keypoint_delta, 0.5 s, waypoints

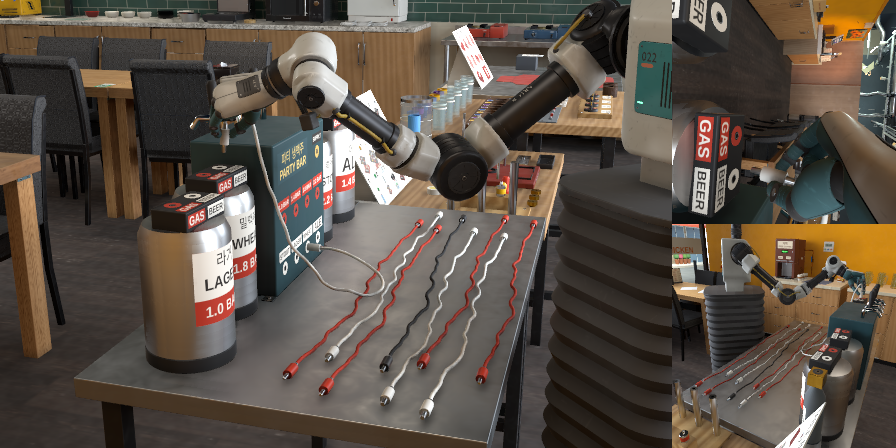R -195 293 1482, -33 67 66, -92 -8 -38, 3, tips 16 34 124, 16 59 125, 6 45 63, -10 42 56, -22 42 51. Base. Camera 630, 0 30 95, 100 0 0

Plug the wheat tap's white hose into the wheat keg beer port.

R476509524507494509515498513t501516495i503485495m500500500r500500500l501499500 B500500500
